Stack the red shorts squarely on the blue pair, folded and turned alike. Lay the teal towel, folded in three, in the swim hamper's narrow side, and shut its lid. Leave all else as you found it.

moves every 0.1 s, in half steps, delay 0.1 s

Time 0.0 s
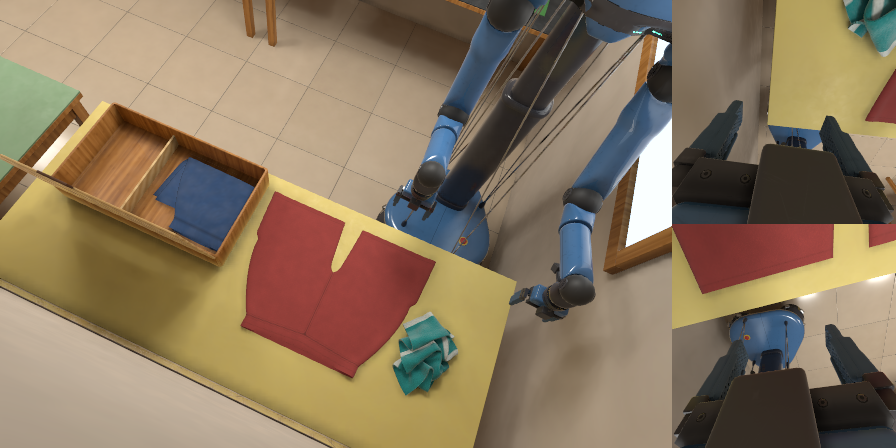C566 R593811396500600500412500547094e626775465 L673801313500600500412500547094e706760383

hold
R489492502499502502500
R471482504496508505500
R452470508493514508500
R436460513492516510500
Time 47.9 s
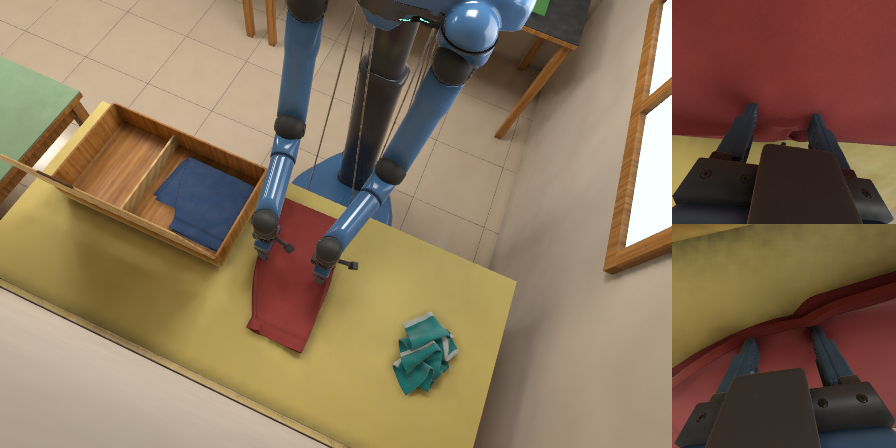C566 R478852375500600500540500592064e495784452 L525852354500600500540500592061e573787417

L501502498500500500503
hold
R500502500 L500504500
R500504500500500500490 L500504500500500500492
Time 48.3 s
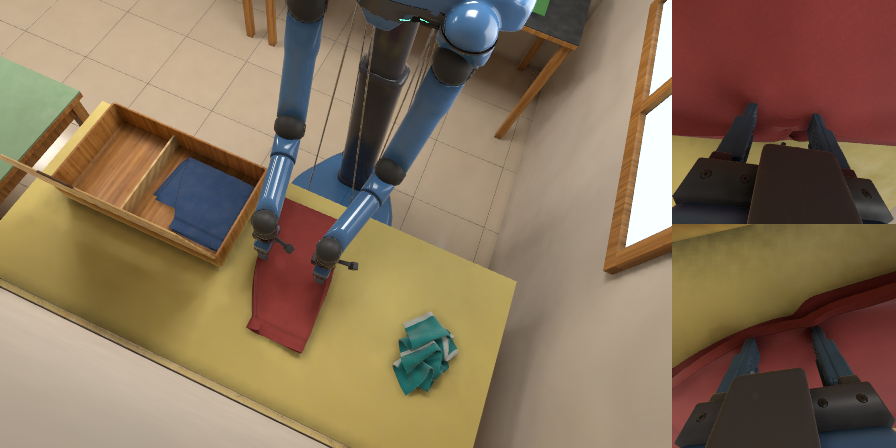C566 R478853374500600500540500592064e495784452 L525852354500600500540500592061e573787417

R500504500500500500490 L500504500500500500490
R500502500500500500490 L500504500500500500490
L500504500500500500490
hold
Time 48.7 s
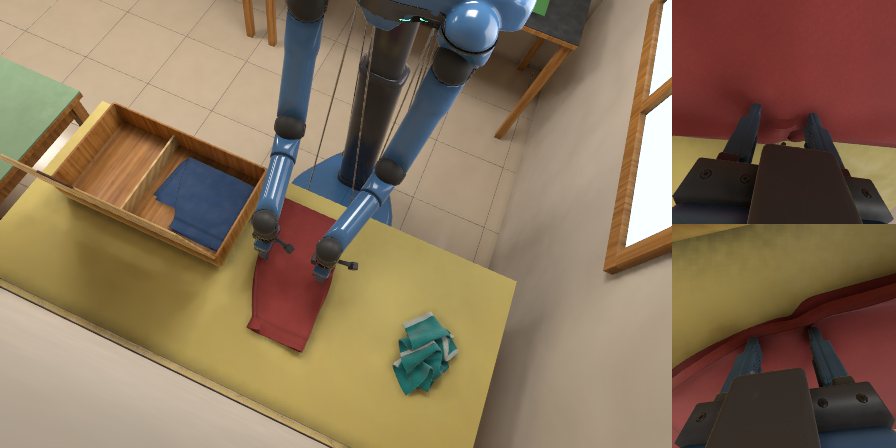C566 R478853374500600500540500592054e495784452 L525853354500600500540500592053e573787417

L500502500500500500503
R500504500500500500490 L500502500500500500490
R500504500500500500490 L500502500500500500490
R500502500500500500503 L500502500500500500490
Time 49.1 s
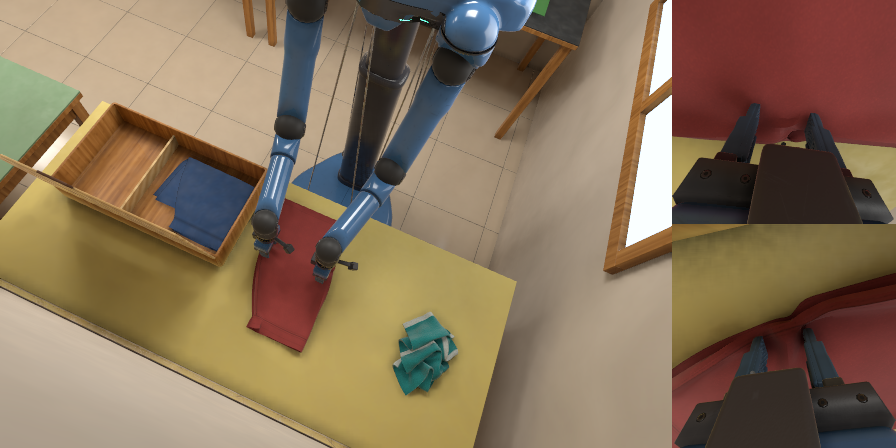C566 R478853374500600500540500592045e495784452 L525853354500600500540500592056e573787417

L500502500500500500490
hold
hold
R500502500500500500490 L502502501500500500490
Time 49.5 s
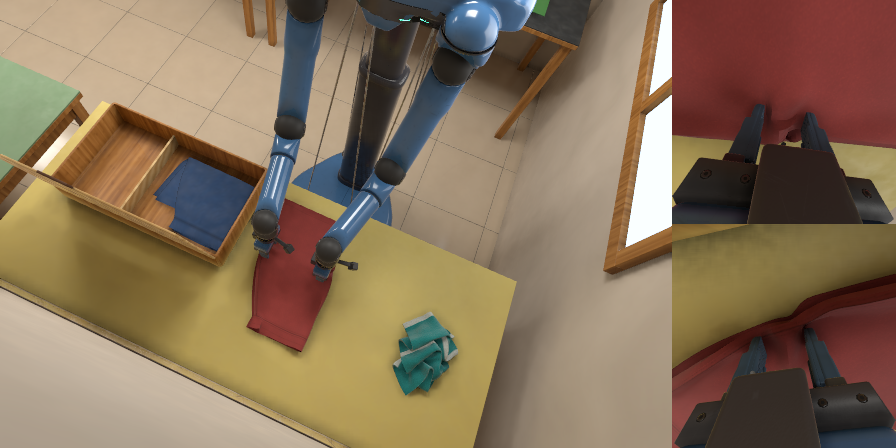C566 R478853374500600500540500592048e495784452 L525853354500600500540500592046e573787417

R500502500500500500490 L502502501500500500490
R499504502500500500490 L500502500500500500490
hold
R500502500500500500490 L500502500500500500497
hold
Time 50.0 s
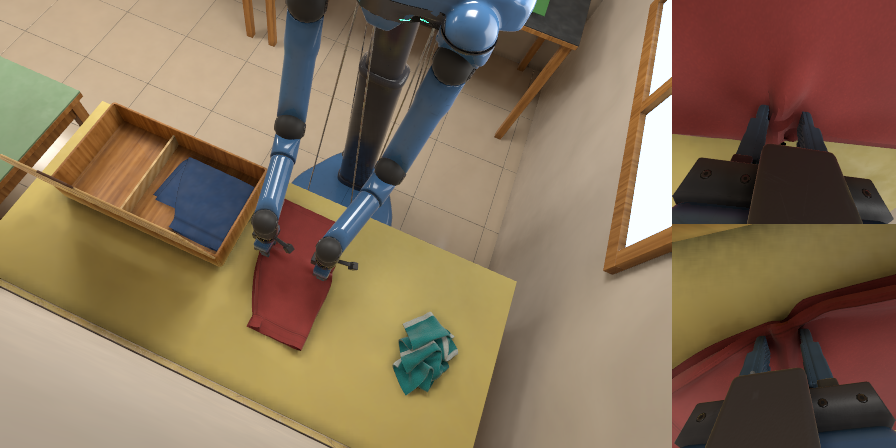C566 R478853374500600500540501592038e495784452 L525853354500600500540500592036e573787417

R500504500500500500490 L502502501500500500493
R500502500500500500490 L502502501500500500490
R500502500500500500503 L500502500500500500490
L500502500501500498490
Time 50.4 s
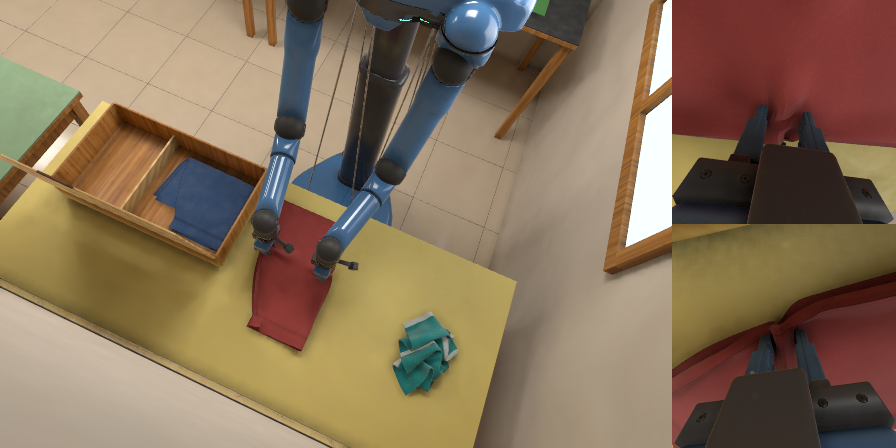C566 R478853374500600500540501592029e495784452 L525853354499600500540500592039e574787417

hold
L502502501500500500503
R500504500502500501490 L502502501500500500492
R500502500502500501490 L500502500500500500490
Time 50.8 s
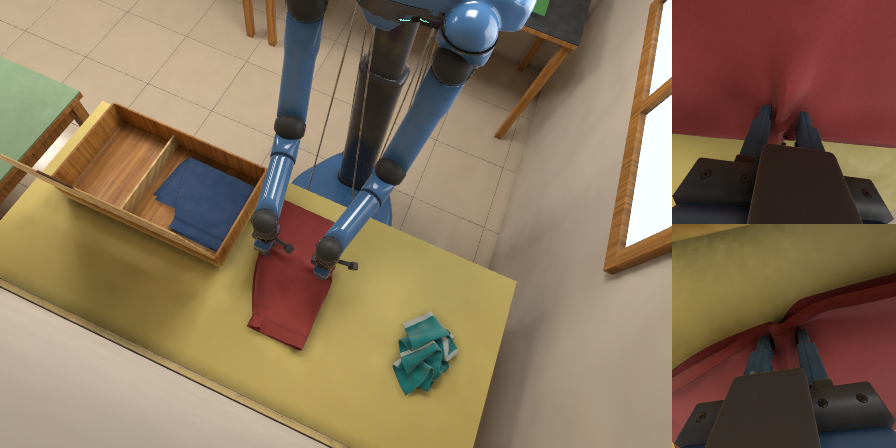C566 R478853374500600500540501592032e495784452 L525853354500600500540500592032e573787417

R500502500500500500490 L500502500500500500490
L502502501500500500490
hold
hold
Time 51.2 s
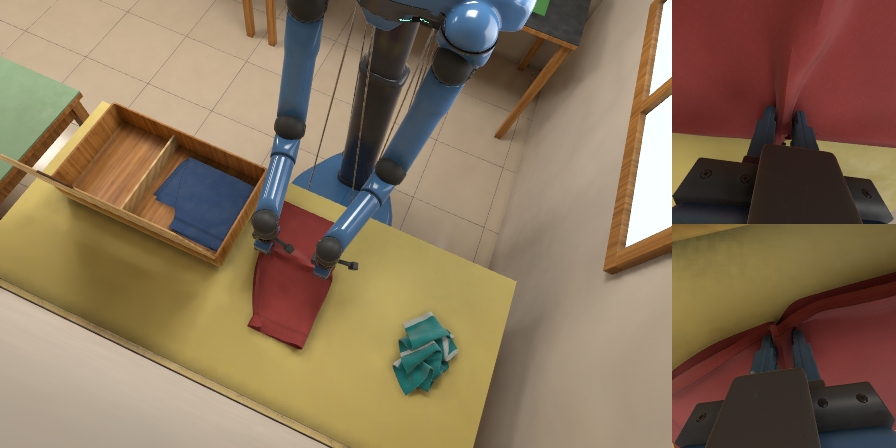C566 R478853374499600500540500592022e495784452 L525853354500600500540501592022e574787417

R499504502500500500490 L500502500501500498490
R500504500500500500490 L500502500501500498490
R500502500500500500490 L502502501500500500490
hold
hold
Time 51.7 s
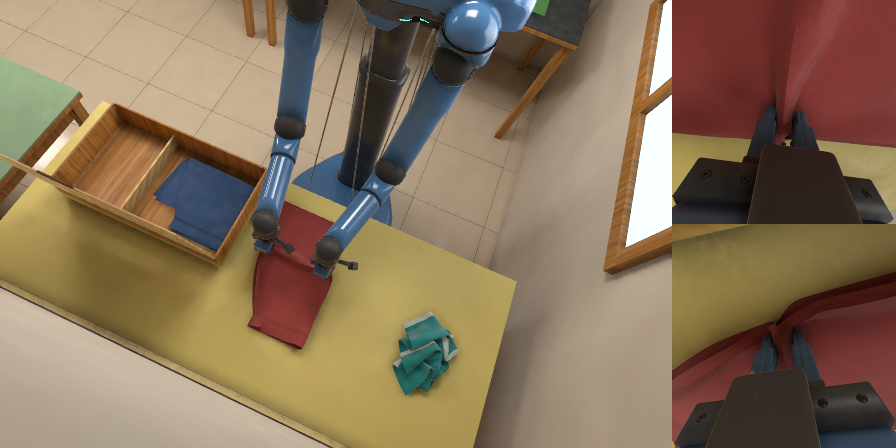C566 R478853374499600500540500592022e495784452 L525853354500600499540501592017e573787417

hold
hold
R500504500500500500496
R500504500500500500494 L499502502502500501493
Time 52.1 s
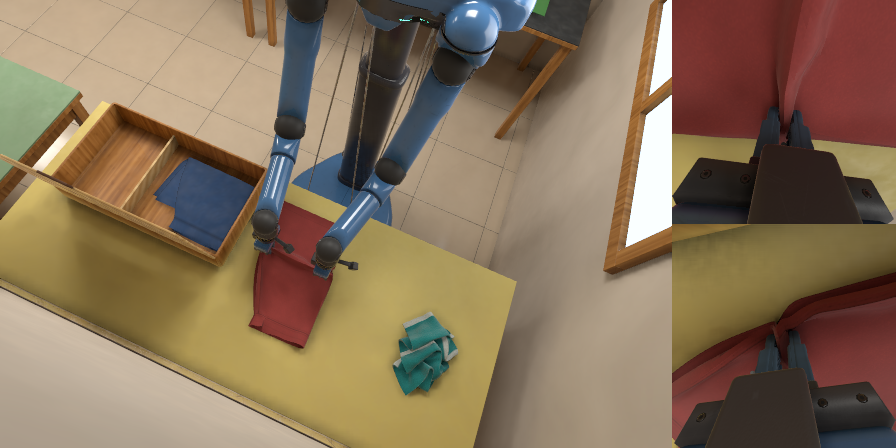C566 R478853374499600500540501592014e495784452 L525853354500600499540501592014e573787417

hold
L502502501501500498500
hold
hold
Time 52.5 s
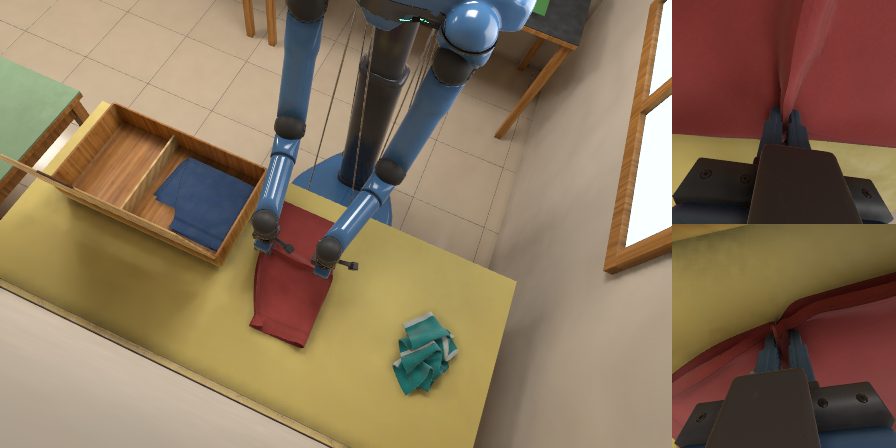C566 R478853374499600500540501592015e495784452 L525853354500600500540500592009e573787417

hold
R499502502500500500495 L502504501500500500495
R499502502500500500495
hold
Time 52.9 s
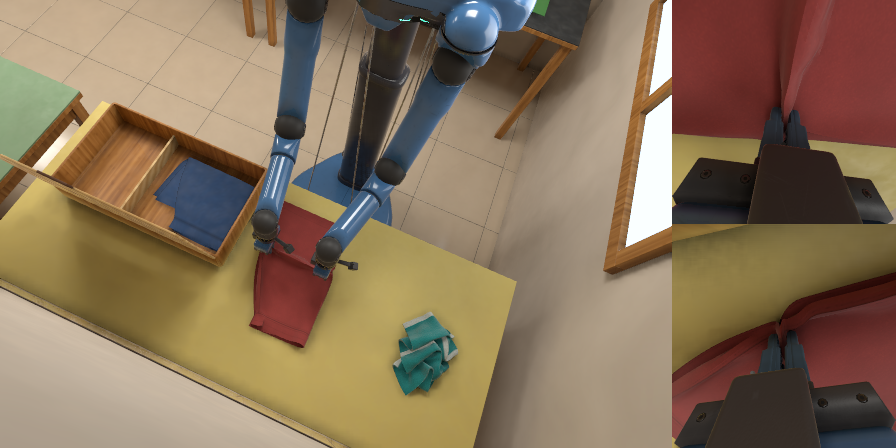C566 R478853374499600499540501592009e495784452 L525853354500600500540500592008e573787417

hold
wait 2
R500488500 L502488501
R500470500 L502470501
R502452501 L502452501
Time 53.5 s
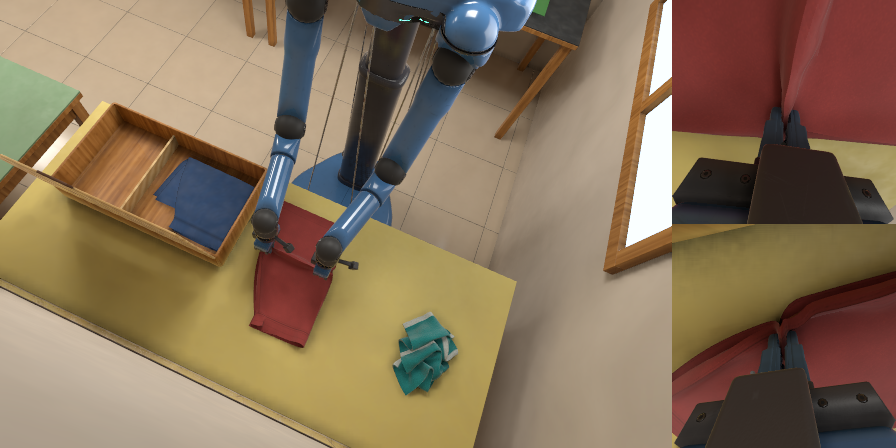C566 R478851374499600499540501592009e495784453 L525851354500600500540501592008e574787418

R502440501 L502440501
R500436500495500502500 L500436500495500502500
R499434497490500505500 L499436497487500506500
R498436499487500508500 L499436497485500507500
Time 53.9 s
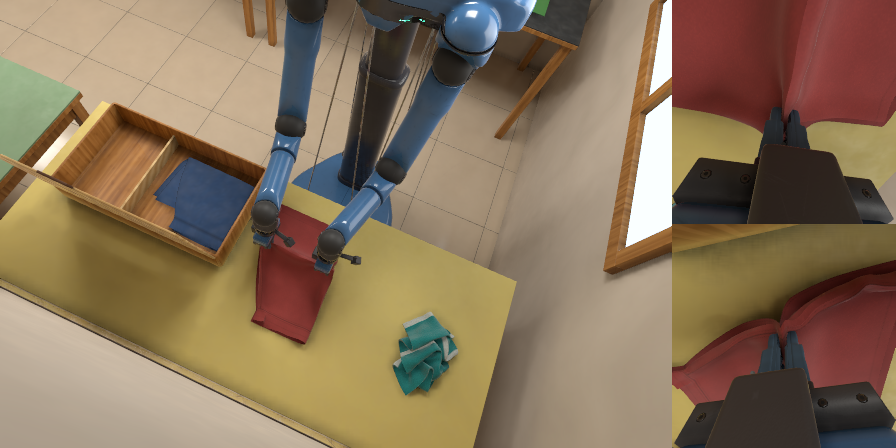C566 R478838374498600496540504592009e495785454 L525838354498600497540504592008e574788418

R498436499485500507500 L501436498485500507500
R499436497483500507500 L501436498483500507500
R499436497485500507500 L500436500483500505500
R499436497485500507500 L498436499485500505500
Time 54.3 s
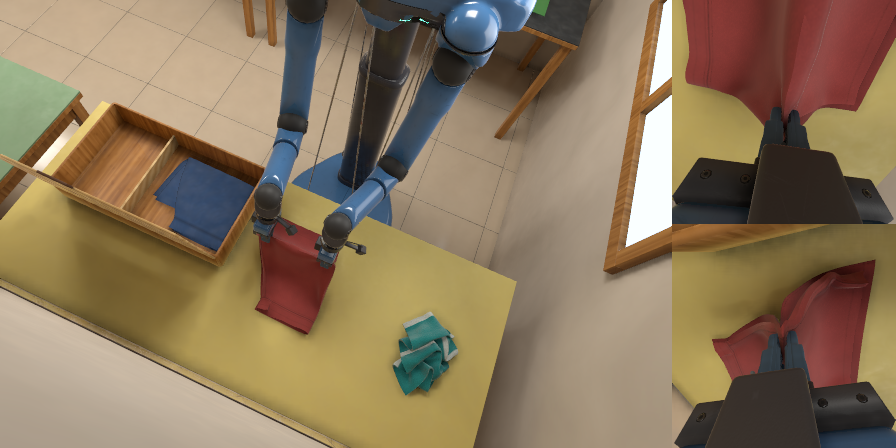C566 R478823374493598484539518590008e497788458 L525823353492598484539518590008e576790422

R500436500484500509500 L499434497485500507500
R500436500482500508500 L499434497482500508500
R499434497482500508500 L501434498480500508500
R499432497482500508500 L501436498480500508500
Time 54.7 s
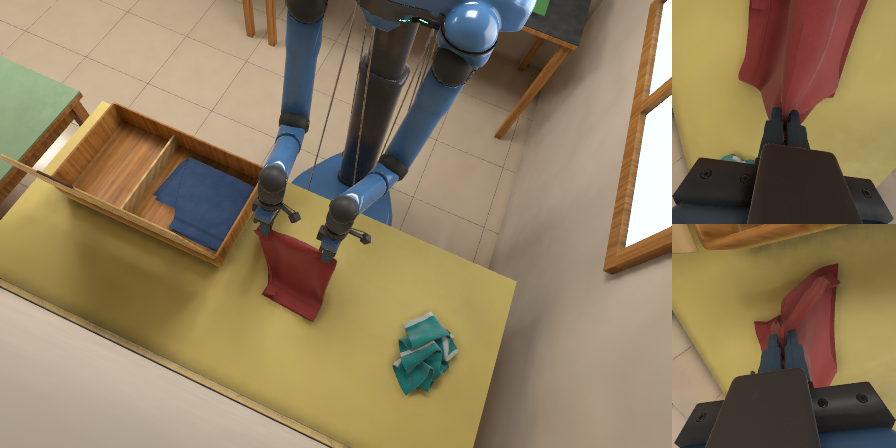C566 R478809373487595471538532587008e498789460 L525809352487595471538532587008e577791424

R499432497480500510500 L499434497480500510500
R499434497477500511500 L499432497480500510500
R499434497478500509500 L499434497478500509500
R498434499480500510500 L499434497478500509500
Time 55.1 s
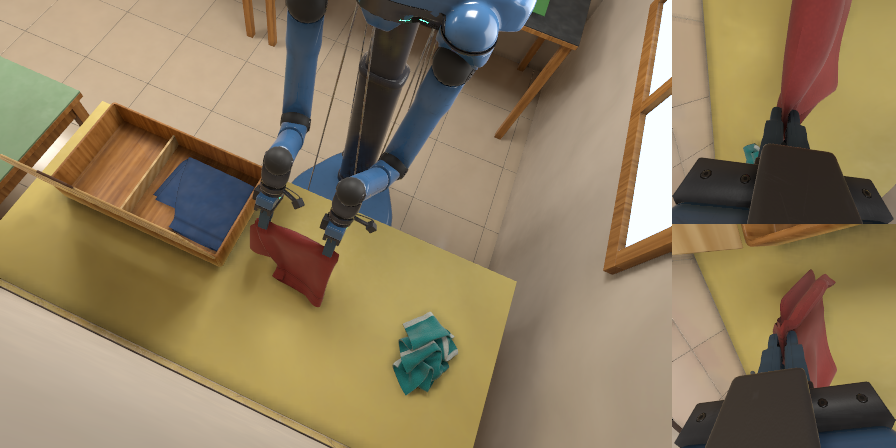C566 R478794373480588457535548581008e499790461 L525794352480588457535547581008e577791425

R498436499480500510500 L501434498480500510500
R501448498483500507500 L501446498485500507500
R501464498489500507500 L500464500488500504500
R500482500494500504500 L498482499
